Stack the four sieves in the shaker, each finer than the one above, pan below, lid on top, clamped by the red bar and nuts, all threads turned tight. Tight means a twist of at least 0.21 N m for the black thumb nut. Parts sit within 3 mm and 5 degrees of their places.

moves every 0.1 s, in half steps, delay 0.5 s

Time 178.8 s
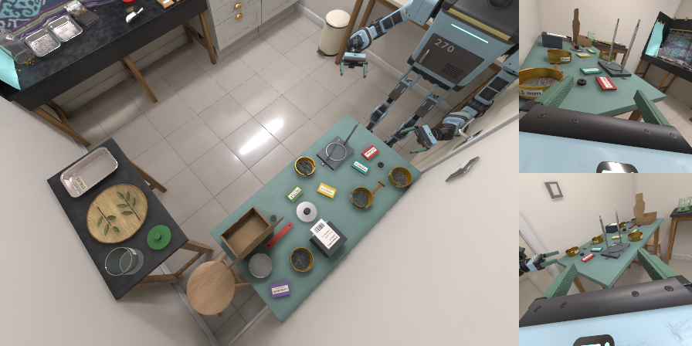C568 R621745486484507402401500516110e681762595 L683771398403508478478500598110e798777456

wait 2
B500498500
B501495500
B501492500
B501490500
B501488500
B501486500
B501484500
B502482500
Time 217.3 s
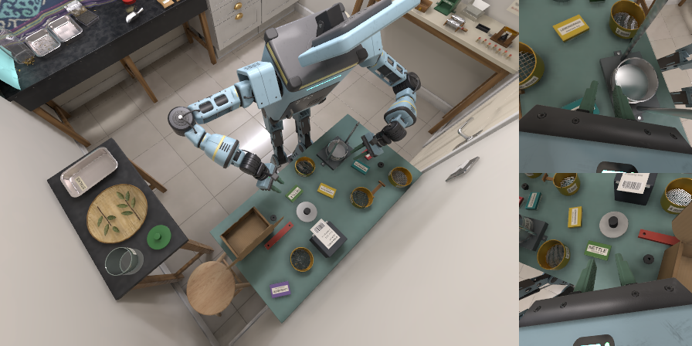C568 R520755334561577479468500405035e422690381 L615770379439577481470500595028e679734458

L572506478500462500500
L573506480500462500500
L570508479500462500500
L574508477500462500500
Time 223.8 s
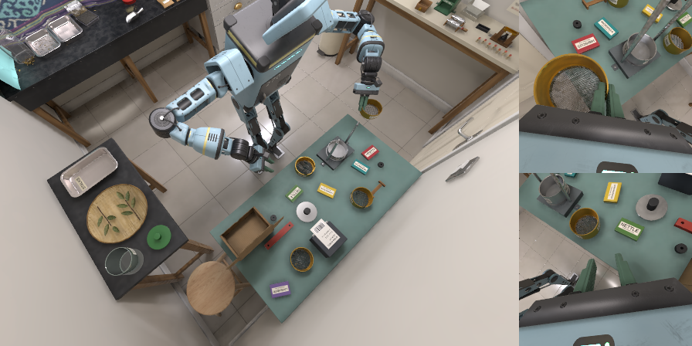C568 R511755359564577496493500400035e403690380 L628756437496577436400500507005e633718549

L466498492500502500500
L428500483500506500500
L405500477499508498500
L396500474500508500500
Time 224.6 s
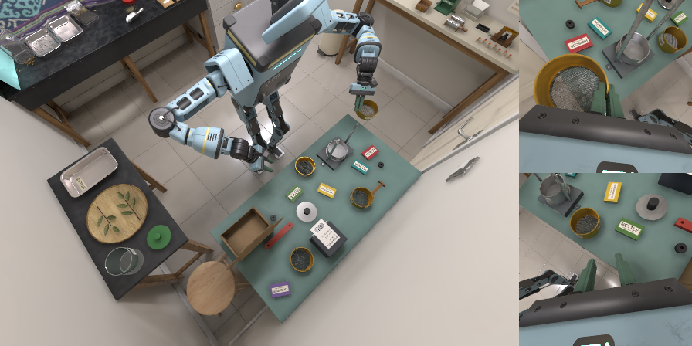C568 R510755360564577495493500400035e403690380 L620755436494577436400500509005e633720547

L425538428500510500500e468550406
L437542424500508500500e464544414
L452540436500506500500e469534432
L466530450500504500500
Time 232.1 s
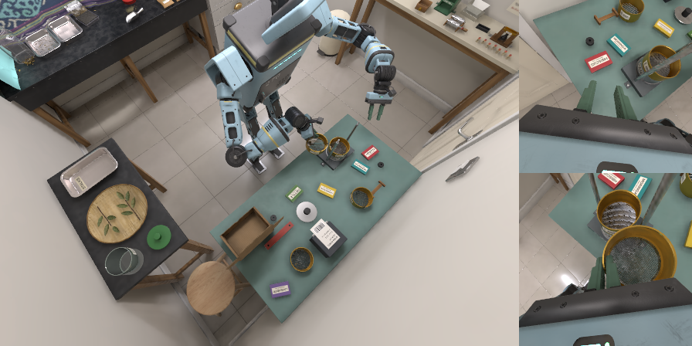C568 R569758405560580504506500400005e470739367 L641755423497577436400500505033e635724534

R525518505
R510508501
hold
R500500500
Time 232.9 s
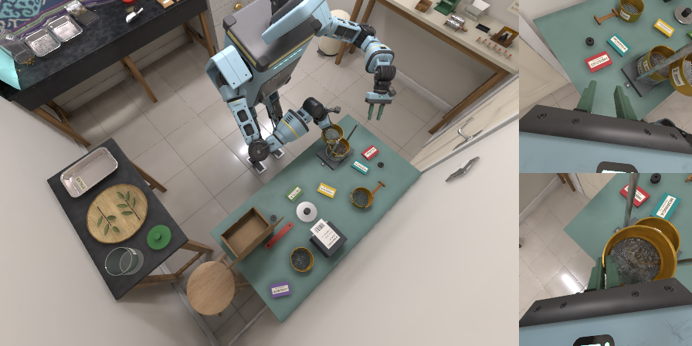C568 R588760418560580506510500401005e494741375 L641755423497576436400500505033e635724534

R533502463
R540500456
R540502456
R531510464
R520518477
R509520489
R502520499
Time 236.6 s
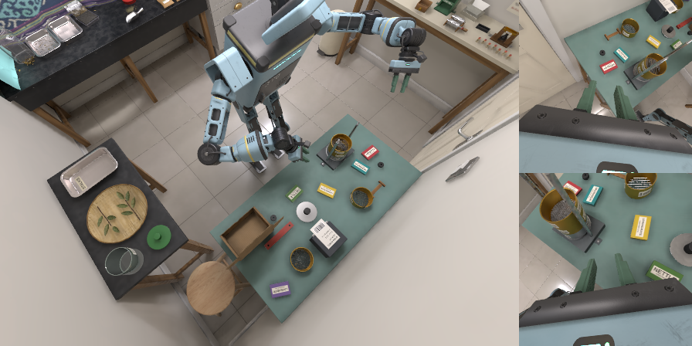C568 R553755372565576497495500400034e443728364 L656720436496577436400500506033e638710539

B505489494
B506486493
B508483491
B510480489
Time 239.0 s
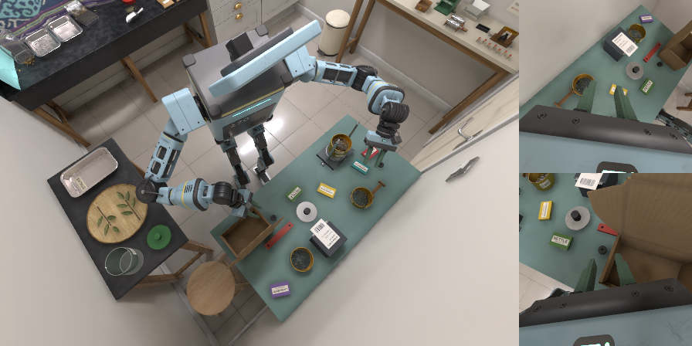C568 R491755303562576481471500404034e382728322 L606720341481577439404500530033e613710445

B511476486
B510479488
B509482490
B508485492
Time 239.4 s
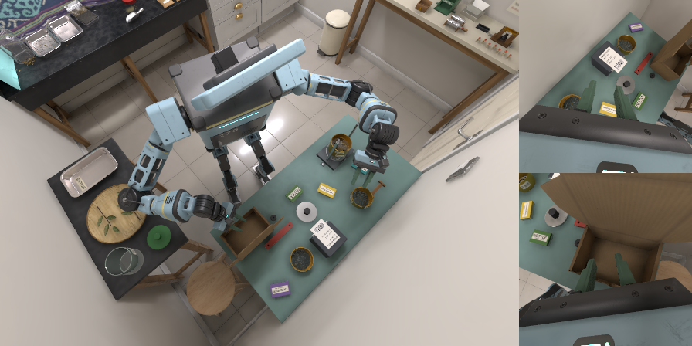C568 R474755289561576478466500406034e366728314 L591720321477577440406500535033e604710424

B506488494
B504491495
B502495497
hold
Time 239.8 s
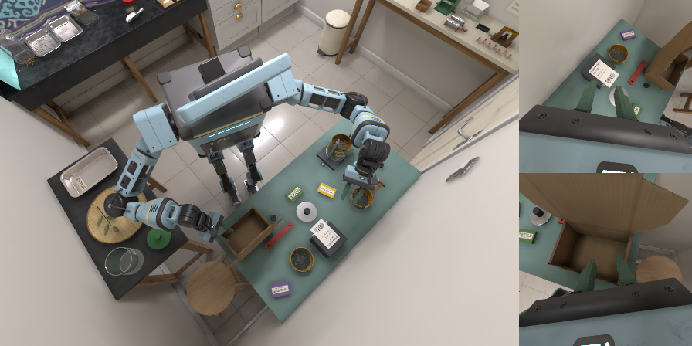C568 R461755280560576475462500408034e354728309 L579720306475577441408500539033e597710409

hold
hold
hold
hold
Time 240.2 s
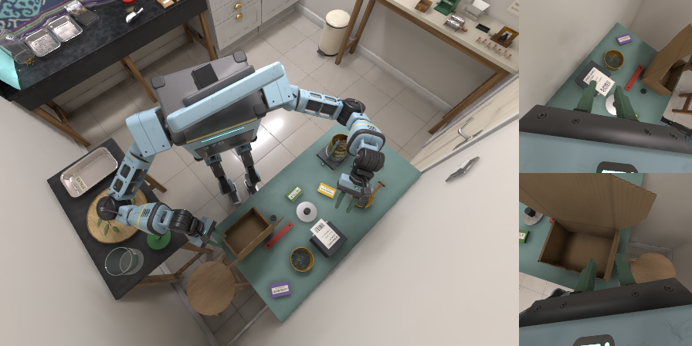C568 R454755275559576474460500408034e348728307 L573720299474577441409500541033e593710402

L476498475502500499500
L451496449503500498500
L434494431507500496500
L427492424508500497500
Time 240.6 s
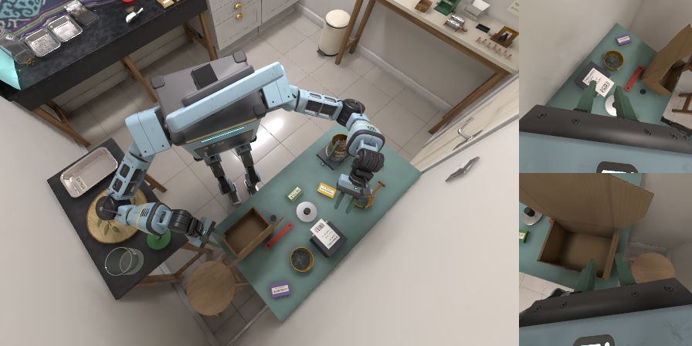C568 R454755275559576474460500408034e348728306 L573720299473577441409500541033e592710401

L425492420508498497500
L426496422507498496497
L426508427505500497500
L429526430505500497500
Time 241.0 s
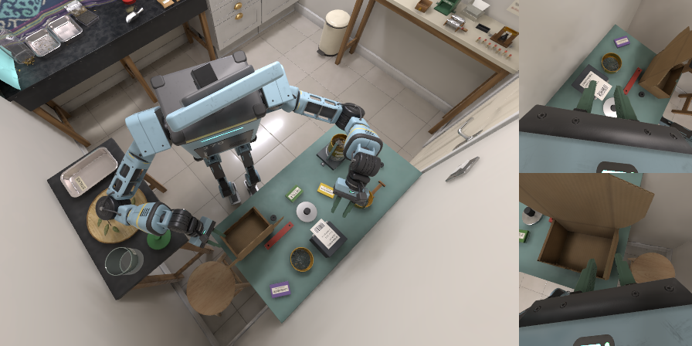C568 R454755275559576474460500408034e348728306 L567720294474577442409500541033e591711394

L436554441505500497500
L449576457505500497500
L468598478
L482604491
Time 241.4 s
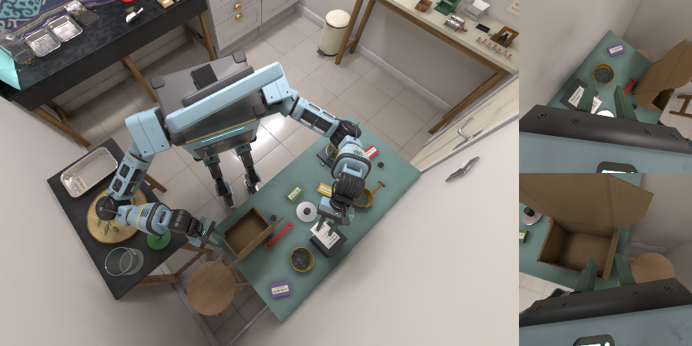C568 R454755275559577474460500408034e348728306 L551719277476582447409500541033e582709372

L488608501500500500500
L489608502502500499500
L491610504
L491606504502500499500
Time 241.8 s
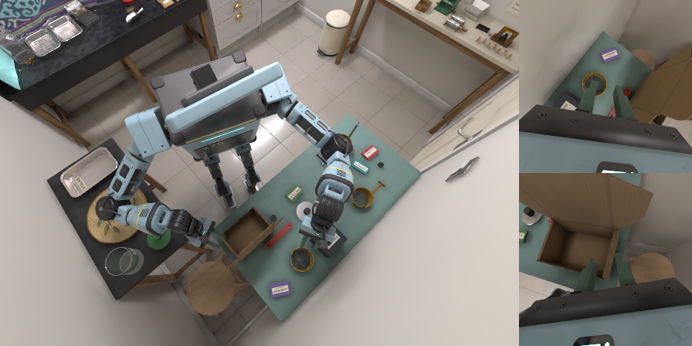C568 R454755275559577474460500408034e348728306 L537730264478584451409500541030e572712358

L492592503
L494572502
L497544502
L498518501
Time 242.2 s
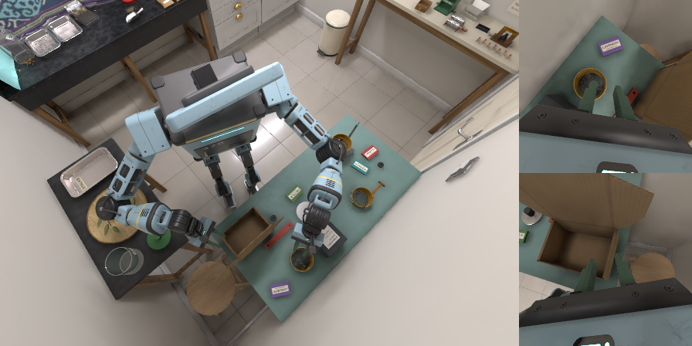C568 R454755275559576474460500408034e348728306 L534753263479585452409500541030e570723361

hold
hold
L500500500
hold
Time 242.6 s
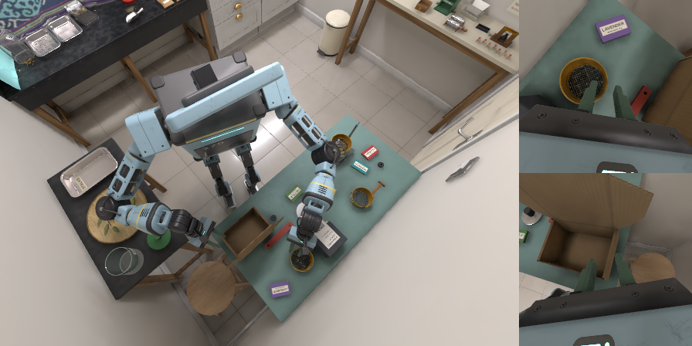C568 R454755275559576474460500408034e348728306 L532773264479586453409500541030e567731363

hold
L495516496
L490534492
L489542491503498501500
L492536488
L493532490500500500500
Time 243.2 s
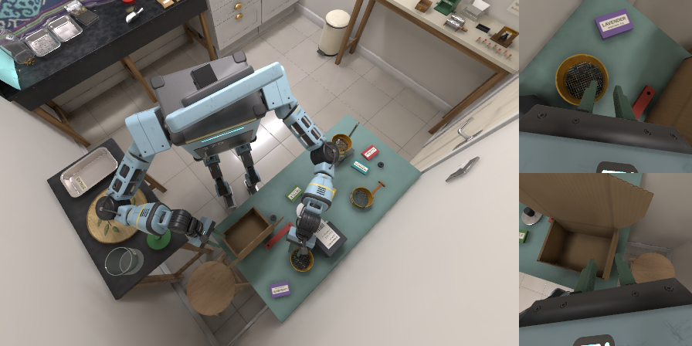C568 R454755275559576474460500408034e348728306 L532776264479586453409500541030e567732363

L496528491
L498516494
hold
L500500500
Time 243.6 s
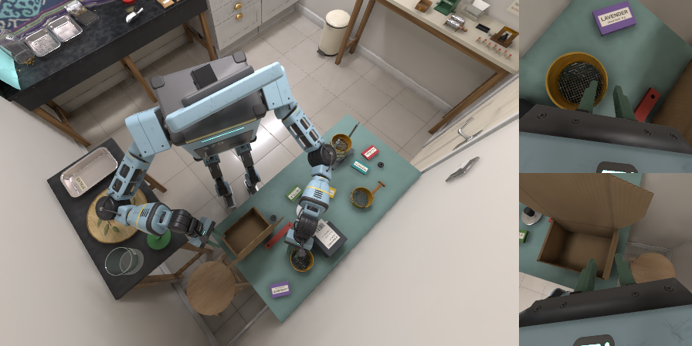C568 R454755275559577474460500408034e348728306 L530783262479586453408500540030e564734362

L500500500500500500470
hold
hold
hold
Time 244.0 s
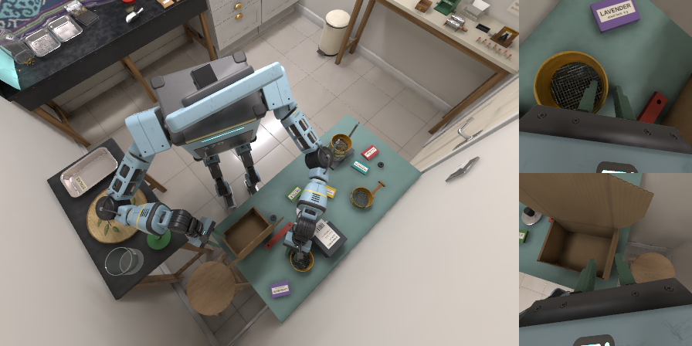C568 R454755275559576474460500408034e348728306 L529787260479586453409500540030e561736360

hold
hold
hold
hold
R505464487 L501466502
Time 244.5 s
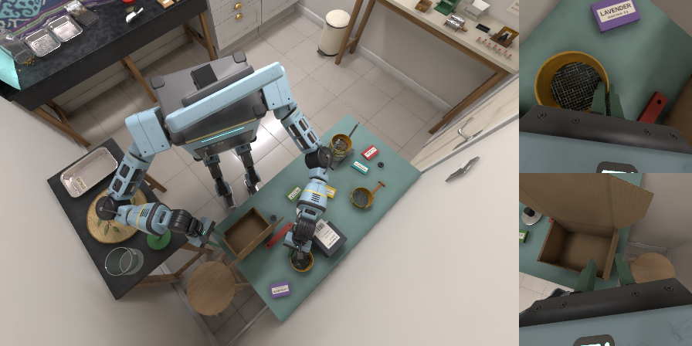C568 R454755275559576474460500408034e348728306 L529787260479586453409500540004e561736360

R510426472 L502430503
R513404465 L503404508
R513402465 L501398516
R513396462 L505392521
R515396461 L506392523
R515396461500502500500 L507392524
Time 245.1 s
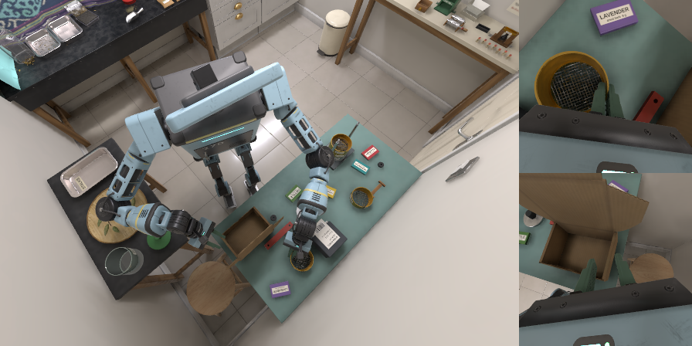C568 R455750273559576474460500409034e349728305 L529782261479586453408500540004e562735360

R513398462 L505392525
R511406466 L505394525
R510422472 L507396529
R506454484 L510402544
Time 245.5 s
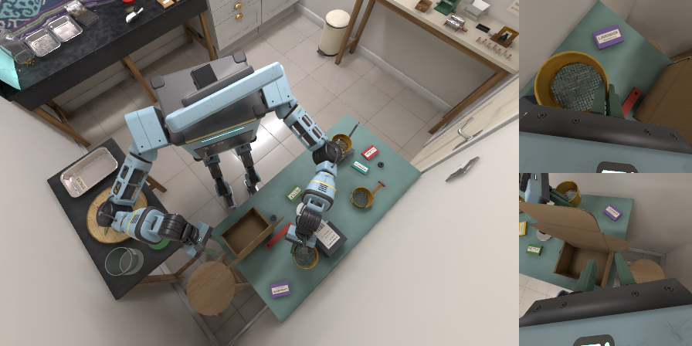C568 R457728265559576474460500408034e356720297 L530760264479586453408500540004e568727361

L512416557
R500500500 L514448563
L514480560
L510498537
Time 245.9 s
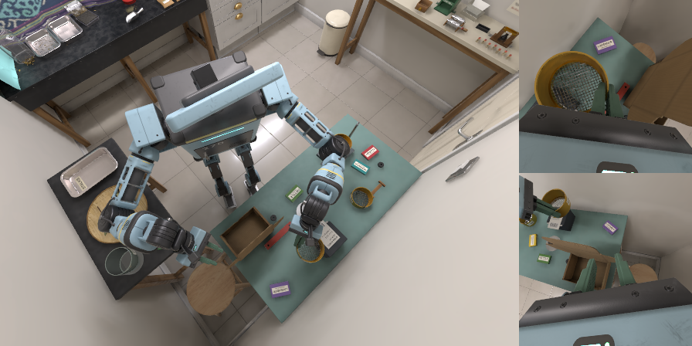C568 R460707257559577474459500409034e366710290 L532736270479586453408500540004e573717361

hold
hold
hold
hold
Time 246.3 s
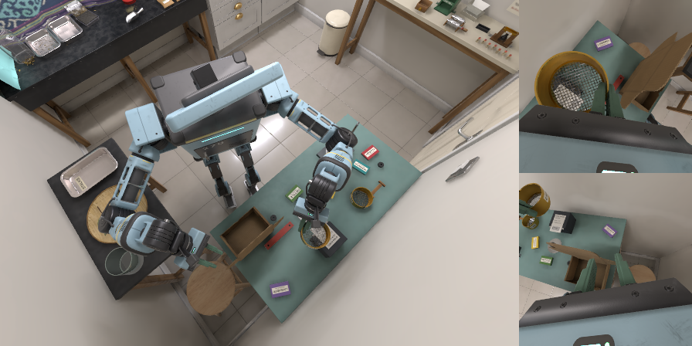C568 R461703256559577474459500409034e369706289 L534721282479586453408500540004e578710366

B499503503
B498507509
B497512515
B496516521
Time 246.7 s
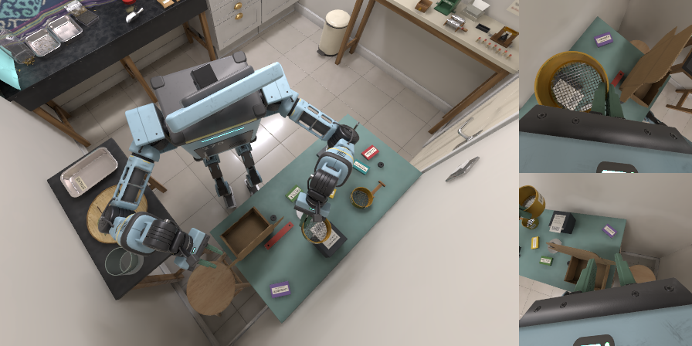C568 R461703255559576474459500409034e369706289 L535721285479586453409500540004e581710369

B494520526
B493524531
B492528536
B491531540
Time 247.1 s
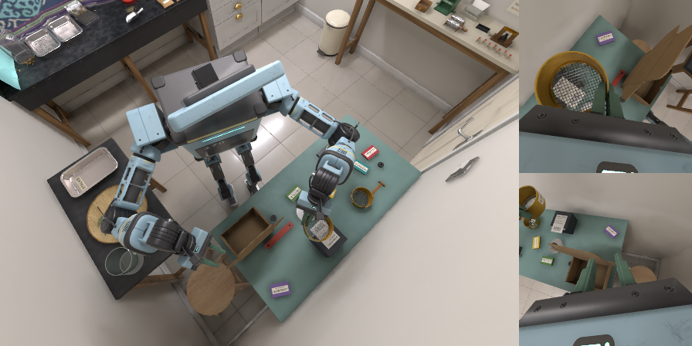C568 R464703257559576475460500408034e371706289 L538721287480586453408500539004e582710372

B490533543
B489534545
B489535547
B489536548
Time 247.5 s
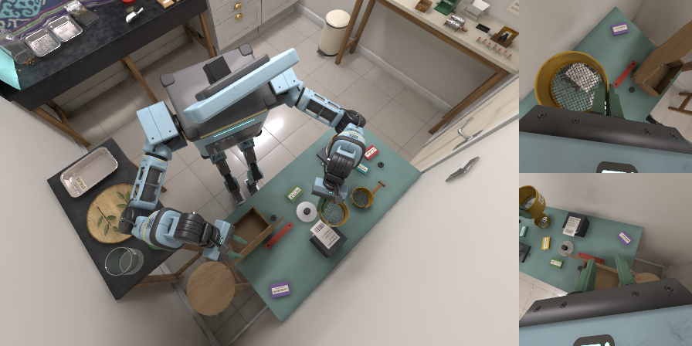C568 R484703265561576480468500405034e387706288 L555721301484586451405500531004e591710387

B489537548
B489536547
B490535545
B490533543
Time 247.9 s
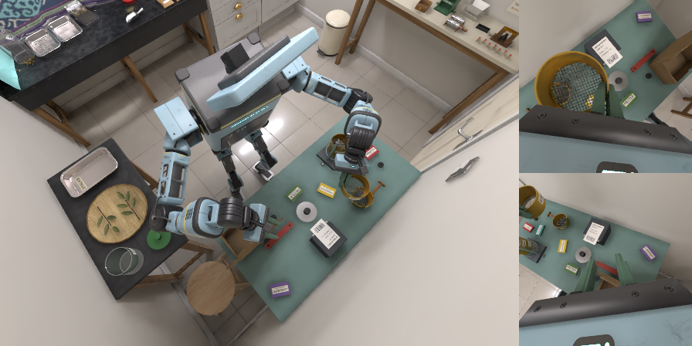C568 R514703280563577488481500402034e413706291 L580721326490586450402500518004e603710415

B491530540
B492527536
B493524532
B494520527
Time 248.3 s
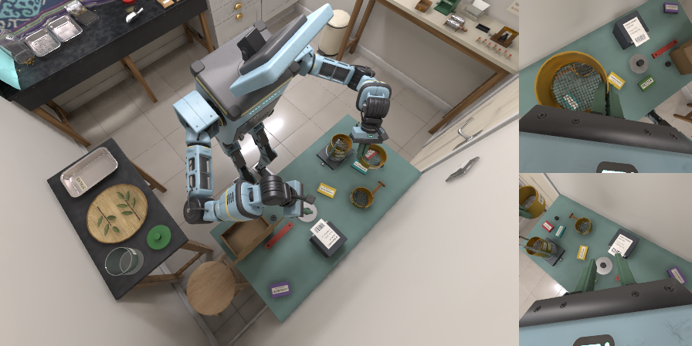C568 R544703302564577497496500400034e442706297 L602721357498586449400499503004e612710448

B495516521
B497512515
B498507509
L499500498
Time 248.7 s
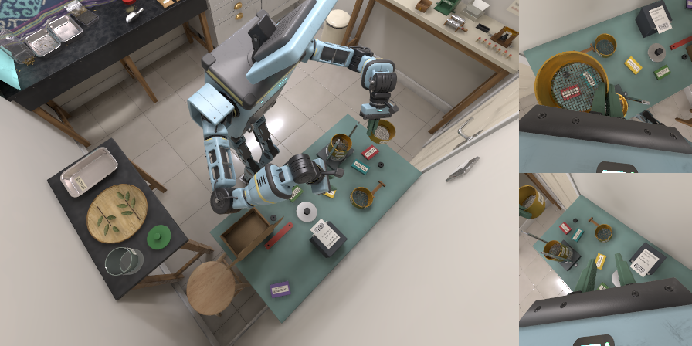C568 R565703322564577505508500400034e466706306 L616721383504586449400499492004e615710477

hold
hold
hold
hold
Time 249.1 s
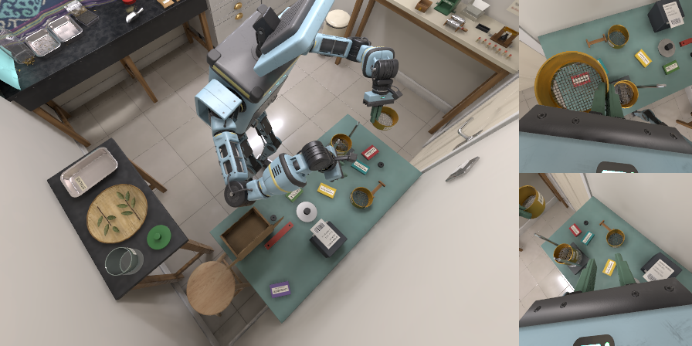C568 R575703334564577509513500401034e478706312 L622721398507586449401499486004e616710492

L470486508500504500500
L437474514500510500500
L411474519499514498500
L396484522500516500500
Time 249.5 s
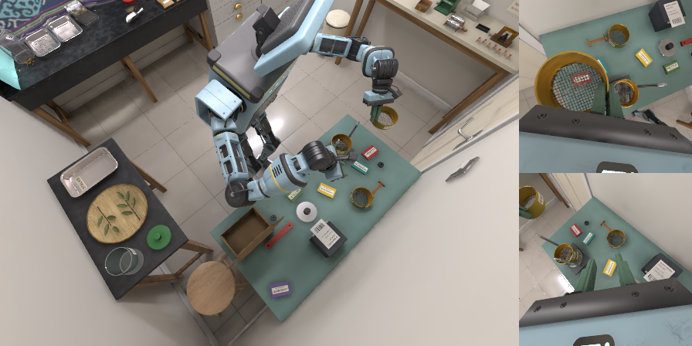C568 R574703333564576509514500401034e479706313 L622721398507586449401500486004e616710494

L390494523500516500500
L389502522501516502500
L394520521501518502500
L402542520502520499500
